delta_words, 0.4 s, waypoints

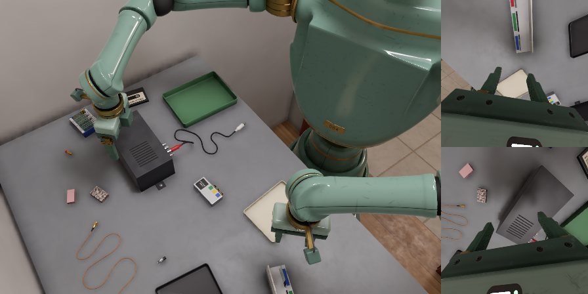R -264 803 588, -3 100 1, 14 -1 99, 94. L 157 815 321, 0 100 0, -99 0 16, 54. Base. Camera 947, 0 82 57, 100 0 0

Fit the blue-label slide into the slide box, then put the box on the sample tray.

R left 77 down 19 away 75 tipaway 1 cw 21 tipleft 2 close 3 L left 6 down 20 near 35 ccw 14 close 20 B500500500
